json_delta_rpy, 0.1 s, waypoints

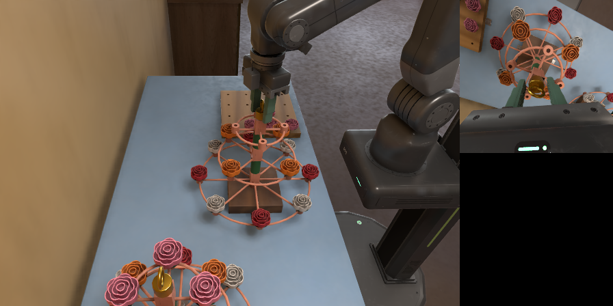R 466 50 286, 0 0 -100, -46 89 0, 39. Base. Camera 571 662 727, -4 -73 -68, -100 4 2

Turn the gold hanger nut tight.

{"arm": {"position": {"x": 0.2, "y": 0.2, "z": -0.1}, "rotation": {"roll": 0.0, "pitch": 0.1, "yaw": 23.6}}, "base": {"forward": -0.1, "left": -0.2, "turn_left": 0.0}}
